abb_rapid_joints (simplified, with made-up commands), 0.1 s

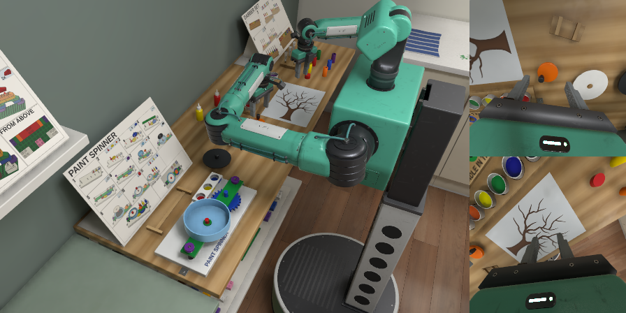R joints 76 90 -76 124 -90 90 62, 414 -459 122, 0 0 -100, -46 -89 -1, 38. L joints 82 -4 -85 85 82 -94 73, 493 -171 91, 0 0 -100, 28 96 0, 75. Torso joints 680. Base. Camera 0 1052 1050, 33 -66 -68, -90 -44 0
T_ROB_R: MoveAbsJ [76.1,89.5,-75.5,124.0,-89.9,90.2,62.0], v10, fine, tool0;
T_ROB_R: g_MoveTo 38.4;
T_ROB_L: MoveAbsJ [82.0,-4.3,-85.5,85.4,81.6,-94.4,72.6], v10, fine, tool0;
T_ROB_L: g_MoveTo 74.6;
Set_torso [679.9];
Set_base [0.0,0.0,0.0];

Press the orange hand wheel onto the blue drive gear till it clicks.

T_ROB_R: MoveAbsJ [76.1,89.6,-75.5,124.0,-89.9,90.1,61.9], v10, fine, tool0;
T_ROB_L: MoveAbsJ [81.3,-4.3,-86.0,85.3,80.8,-93.7,72.4], v60, fine, tool0;
Set_base [0.0,-0.1,0.0];
